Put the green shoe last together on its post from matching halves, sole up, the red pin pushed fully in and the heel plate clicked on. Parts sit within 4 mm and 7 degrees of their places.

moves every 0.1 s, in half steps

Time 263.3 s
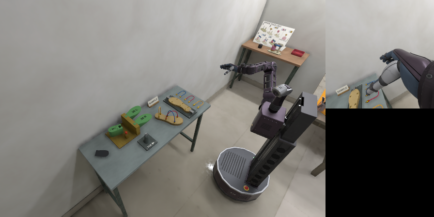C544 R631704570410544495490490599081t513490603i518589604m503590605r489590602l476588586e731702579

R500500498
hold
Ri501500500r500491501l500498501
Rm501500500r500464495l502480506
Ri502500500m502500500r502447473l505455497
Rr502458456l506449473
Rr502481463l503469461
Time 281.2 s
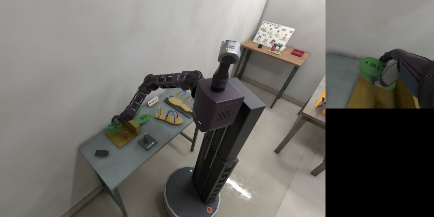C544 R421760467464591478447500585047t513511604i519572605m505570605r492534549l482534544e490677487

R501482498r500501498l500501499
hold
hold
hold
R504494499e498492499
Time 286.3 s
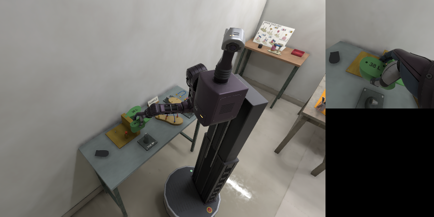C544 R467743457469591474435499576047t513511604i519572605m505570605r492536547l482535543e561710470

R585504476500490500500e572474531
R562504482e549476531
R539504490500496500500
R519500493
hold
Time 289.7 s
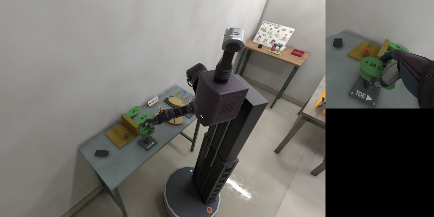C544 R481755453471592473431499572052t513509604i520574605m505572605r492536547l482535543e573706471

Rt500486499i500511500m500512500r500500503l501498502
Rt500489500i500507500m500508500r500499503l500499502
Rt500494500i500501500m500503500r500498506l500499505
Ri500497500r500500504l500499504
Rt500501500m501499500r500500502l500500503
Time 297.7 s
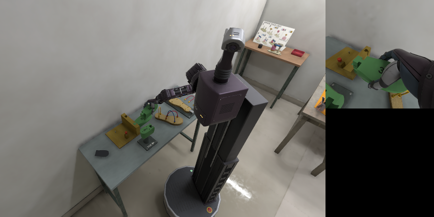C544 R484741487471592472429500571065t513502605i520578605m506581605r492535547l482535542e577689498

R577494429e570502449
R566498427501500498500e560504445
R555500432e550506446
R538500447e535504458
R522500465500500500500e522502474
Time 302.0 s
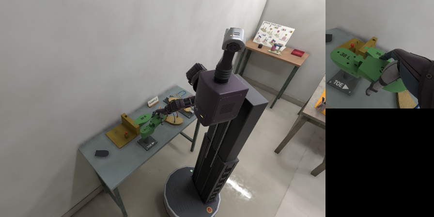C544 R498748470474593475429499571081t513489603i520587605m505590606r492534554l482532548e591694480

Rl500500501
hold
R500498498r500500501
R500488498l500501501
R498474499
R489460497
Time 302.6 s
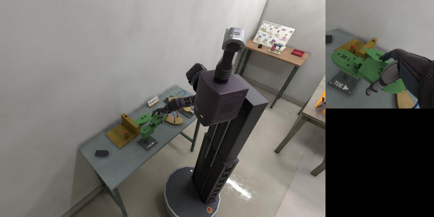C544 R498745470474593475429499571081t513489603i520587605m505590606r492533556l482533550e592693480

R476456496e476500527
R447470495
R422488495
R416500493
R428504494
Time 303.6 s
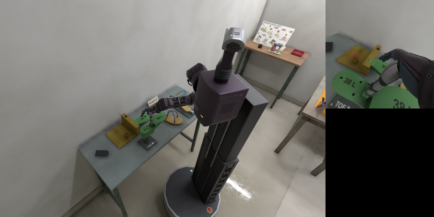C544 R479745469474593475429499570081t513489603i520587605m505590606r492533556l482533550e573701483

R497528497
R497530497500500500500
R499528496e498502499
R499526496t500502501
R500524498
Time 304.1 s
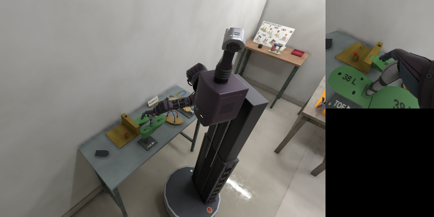C544 R479751469474593475429499570081t513488603i520587605m505590606r492533556l482533550e572702482

R500520498
R500522498
R499520496t498505502
Rt496507502
Rt495509503
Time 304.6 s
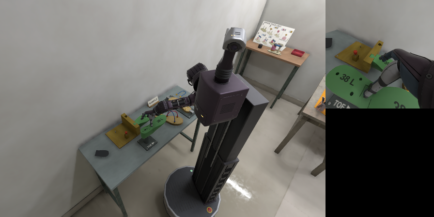C544 R479752470475593473429502570081t516484601i520587605m505590606r492533556l482533550e572702482

Rt495511503
Rt494512503
R500516494t494513503
Rt494514504
R499512496t494514504
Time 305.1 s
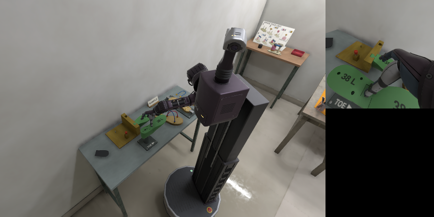C544 R479752469476593472428502570081t515486602i520587605m505590606r492533556l482533550e571702483

R499504496t493514504
R499488496t493515503
R500468498t494514503
R498458499t495511502
R500460498t501498500
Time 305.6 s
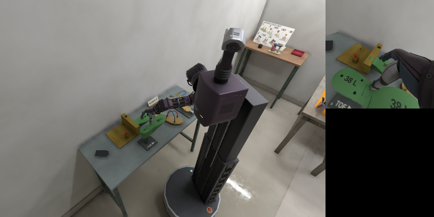C544 R479746469475593474429500570076t508500605i520587605m505590606r492533556l482533550e572702483

R500474498t504491498
Rt504490498
hold
Rt501497499
Rt501499500
hold
Ri499502499m500494500
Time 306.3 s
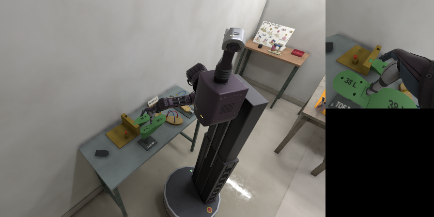C544 R479744469474593475429499570081t513489603i520588605m505590606r492533556l482533550e573701483

Ri496502499m499474496
Ri494502499m499455479
Ri494502499m500457465
Rm501475464
Rm501492478
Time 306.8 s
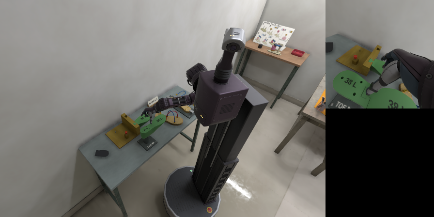C544 R479744469474593475429499570061t513490603i513589604m505538572r492533556l482533550e573701483

hold
Rm500500497
Rt500505501i500495501
R493498496503498497500t500511501i500488501m500500499
R484498494509494496500t500515501i500487501
R468498490515488494500t500512500i500487500
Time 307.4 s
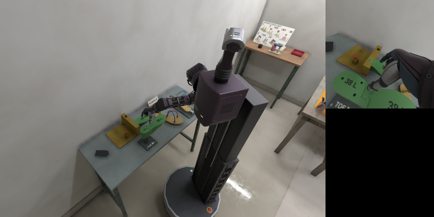C544 R478744469476594477428498569044t513500605i513577605m505537563r492533556l482533550e570702483

R457500486520482491500t500511500i500487500
R444498483526478487500t500503500i500496500e420506516
R440498482530476486500t500509500i500494500m500500499r500500499l500500499e411504515
R437498481530476486500t500503500m500499500r499500500l501500500
R439498480530476486500t500503500m500499500l501500500
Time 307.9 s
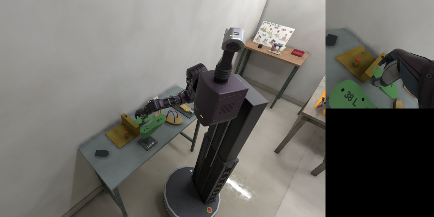C544 R465744466487599494416493554026t513512605i513565605m505537562r492533555l482533550e552704485

R439496480530474486500m500500501
R439498480531474486500t500510498i501489498m500501499r500500499l500500499
R439500480531474486500t500503500i500499500m500501500r501500500l500500501
R442502482530476488500i500502500
R446510481530476488500l500500501
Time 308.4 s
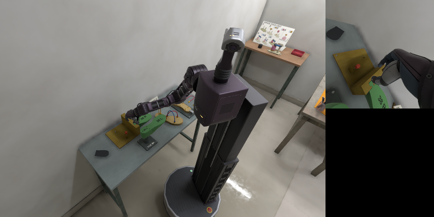C544 R451744462498598519406492533020t513516604i513561605m505537562r492533555l482533550e532703482

R452520481530476486500
R461534483528476487500
R470546487528476487500
R481558490526478489500
R490564494522480490500
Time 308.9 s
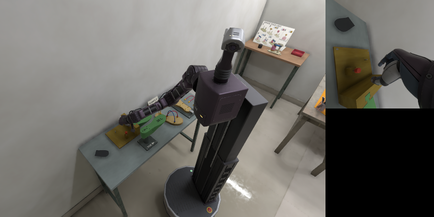C544 R442753460503591542401497512022t513515605i513563605m505537562r492533555l482533551e521702475

R499556494515486494500
R501540496511490495500
R501520498
R501508498
hold
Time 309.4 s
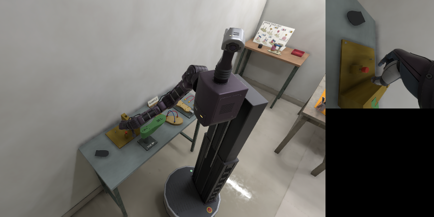C544 R441762460502587550400500504022t513515605i513563605m505537562r492533555l482533551e519703471

hold
R502498500
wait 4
R502498500
hold
hold
hold
R501510498t500504499i500498500l500500499
R501524498t501510498i501493499m500500499r500500499l500500498
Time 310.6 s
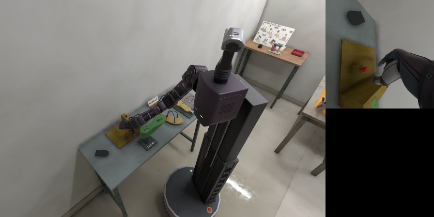C544 R441762460502587550400500505021t513516604i513563605m505537562r492533555l482533550e519703471

R501536498t500504500i500498500m500499500r499500500l500500499
R501540498t500508499i500493499m500500499r500501499l500500499
R501538498t499496501i499502501m500500501r500500501l500500501
R502530500
R502516500
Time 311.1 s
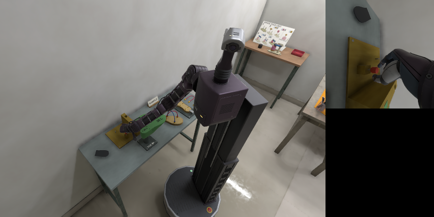C544 R441771460503587550400500505015t512520604i513560605m505537562r492533556l482533550e518704466

hold
hold
Rt500506500i500494500
hold
Ri500494500
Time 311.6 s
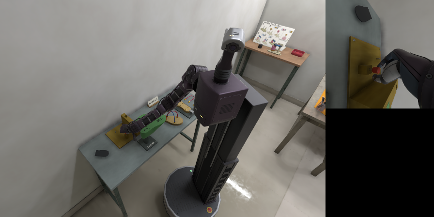C544 R441772460502587550400500505010t512523605i513556606m505537563r492533556l482533550e518704466

Rt500504500i500494500
Rt501504500i501494500
R501500498t500504500i501493500
Rt501503499i501495498r500500499
Rt501509497i502489496m500500498r500500498l500500499
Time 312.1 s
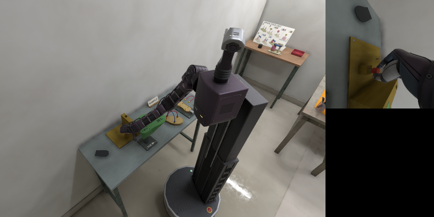C544 R441772460502587550400500505006t512525605i513552606m505537563r492533555l482533550e518704466

Rt502515494i503484493m500500497r500500497l501500498
Rt502517494i503484493
R501498498i502483494m500500497r500500497l501500498
R501492498l501500498
R501484498m500500497r500500498
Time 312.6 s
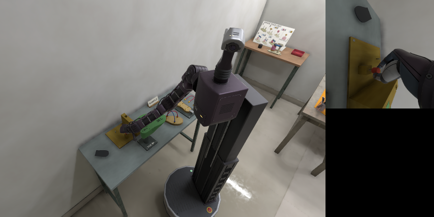C544 R441771460502587550400500505005t513527604i513551606m505537558r492533551l483533547e518704466

R500472500r500500498l500500498e501494520
R502464500
R502454500m500500498r500500498l500500498
R502448500
R500452500
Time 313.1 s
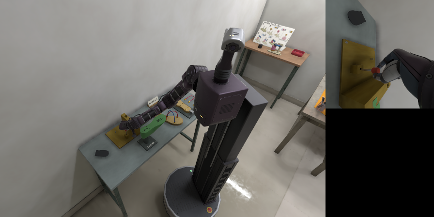C544 R441761460502587550400500504005t513526604i513550606m506537555r492533549l482533544e519703471

R500466498m500500498r499501499l500501499
R501484498
hold
Rm500501498r500501499l500501499
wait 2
R505496495504496501500
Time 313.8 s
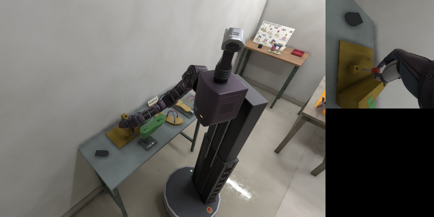C544 R441758460502587550400500505005t513526604i513550606m506538552r492535547l482535543e519702473

R511492493510492499500
R518488489516488498500
R522486488522486496500
R527482483526480497500
R530480482531478498500e524510496
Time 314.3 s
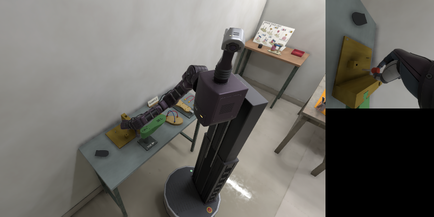C544 R445755458497579562400502494005t513526604i513550606m506538552r492535547l482535543e521703474

R534480481532476498500e533516492
R534480481532476496500e536518489
R532480481532476496500e533516492
R532480481532476496500e535514491
R535482483534476497500e535512493
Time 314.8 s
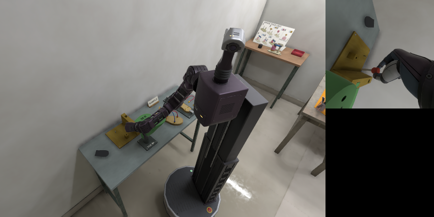C544 R453750454485560579404509475005t513526604i513550606m506538552r492535547l482535543e529707472

R535480483534476497500e537512493
R532480481534476497500e538512494
R532480481532476496500e538510494
R535482483532476496500e540508496
R537482482532476496500e543506497
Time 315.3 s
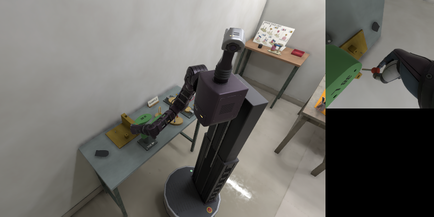C544 R460744451468537587411520459005t513526604i513550606m506538552r492535547l482535543e539709471

R537484482532476498500e545506499
R539486482532476498500e547506498
R543490483534476497500e549504500
R547492482534476495500e553502499
R548494479532476496500e556498500
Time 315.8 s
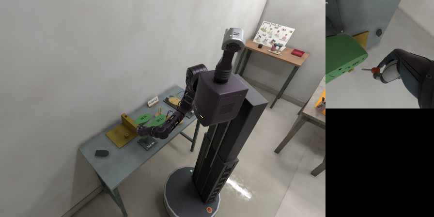C544 R470740447451514586421535450005t513526604i513550606m506538552r492535547l482535543e550710470

R552498478532476498500e558496500
R556502477532476498500e563494496
R561506478532476498500e564492498
R566510477532476496500e567490497
R570514476534476495500e560488501
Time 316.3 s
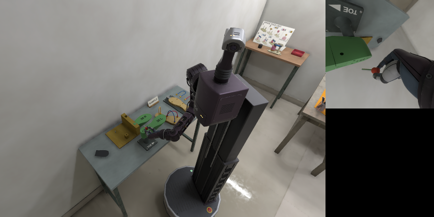C544 R483740442434493575433552446005t513526604i513550606m506538552r492535547l482535543e565709470

R572516475534476495500e549486506
R572518475532476498500
R569522478532476498500
R564528484532476498500
R551536497530478496500
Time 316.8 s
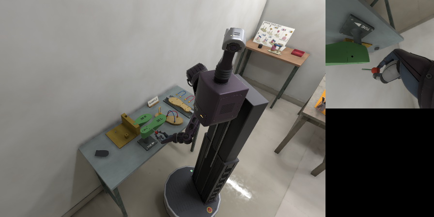C544 R500745436420476555446568451005t513526604i513550606m506538552r492535547l482535543e575705472

R535546510528480497500
R518552522524482496500
R505552528520486497500
R497544528514490498500
R497534519510492498500
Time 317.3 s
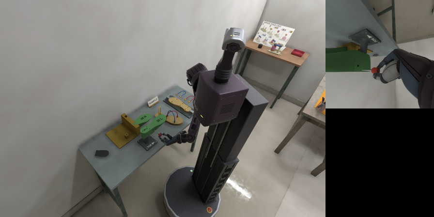C544 R505756441413469538453578457005t513526604i513550606m506538552r492535547l482535543e572705476

R498518509
hold
R500502498500500500500
hold
hold
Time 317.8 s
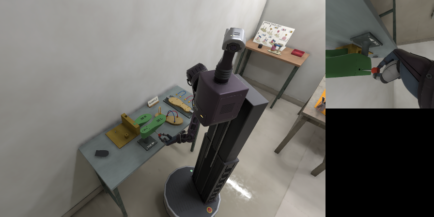C544 R505758442412469536455579458005t513526604i513550606m506538552r492535547l482535543e571705477

hold
hold
hold
R497500497
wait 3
R496500501500502500500
R493498504500502498500
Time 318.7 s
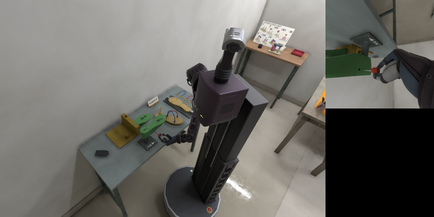C544 R504758442412469536455579458005t513526604i513550606m506538552r492535547l482535543e571705476

R489496505500502498500
R491496504500502498500t501516495i503483493r500501499
R495498503
R498500500
hold
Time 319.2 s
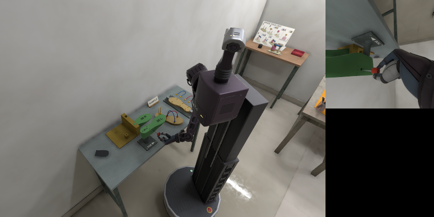C544 R503758444412470538455579458005t512526604i513550605m506538552r492535547l482535543e571705477

hold
hold
R496500499
R494500501
R493500504
R495500503
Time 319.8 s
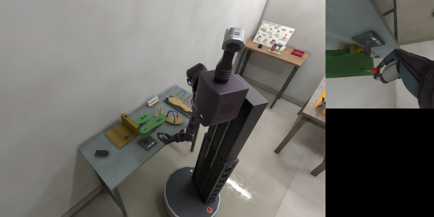C544 R502758444412470538455579458005t512526604i513550605m506538552r492535547l482535543e570705478

R495500503
R495500503
hold
R494500501
hold
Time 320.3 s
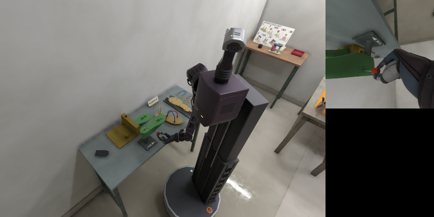C544 R501758445412470538455579458005t511526604i513550605m506538552r492535547l482535543e570705478

hold
R497500503500498502500t505521492i504481492m500500501r500501500
R495500505500496502500t506532485i506471484r500500501
R494500508t508537480i508467479
R490500509502498500500t507537480i508466478
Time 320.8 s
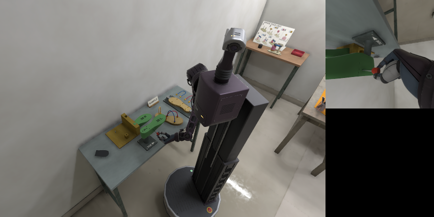C544 R501758445412469536455579457004t511527604i513550605m506538553r492536547l482535543e570704479

R488500509r499501500
R485500512i508465478
R483500515500500500500
R481500515
hold
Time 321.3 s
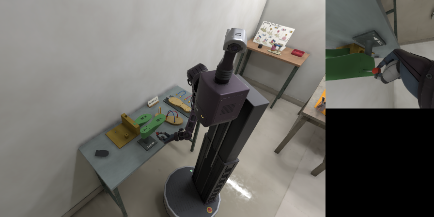C544 R500758446411470535456579457004t509528604i513550605m506538553r491536547l482535543e569704480

hold
Rt511536480r500500499
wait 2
R487498514498500500500
R485496514497500497500
R480496520497500497500
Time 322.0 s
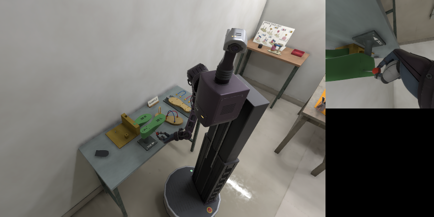C544 R500758446411471534457579456004t509528604i513550605m506538553r491536547l482535543e569704481

R477496522
R473498525t512536480i508465478
R472498526
R470500526
R470500526
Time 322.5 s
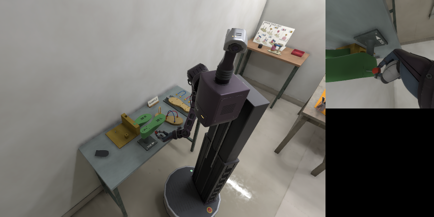C544 R498758449410472534458579455004t510528604i513550605m506538553r491536547l482535543e567703483

R472500526
R472498526
R472498526
R472500526t512536479
R472500526
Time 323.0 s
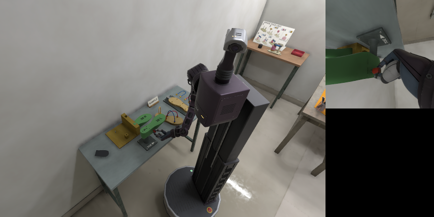C544 R495758452410472534458579455004t510528604i513550605m506538553r491536547l482535543e566702485

R475500523
R478498518t507535480i508465477
hold
hold
hold
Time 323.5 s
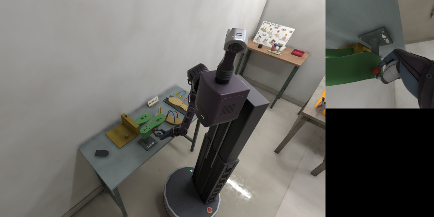C544 R494758453410472534458579455003t508528603i513550605m506538553r491536547l482535543e565702486

R486498510
R489498507500504502500
R492498502
R496498499500506500500
R499498496
